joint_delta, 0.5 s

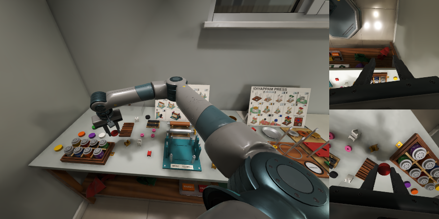R joints 90 23 -94 97 -105 85 -98, 668 -71 110, 25 -4 -97, 12 99 -1, 40. L joints 71 82 -43 131 101 -99 20, 435 408 269, 23 -13 -97, 50 87 0, 58. Torso joints 669. Base. Head -36 36. Camera 126 -49 610, 65 -48 -59, -59 -81 0

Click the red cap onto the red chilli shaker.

R492308509242512459339490 L500500500501501500501500 E501500
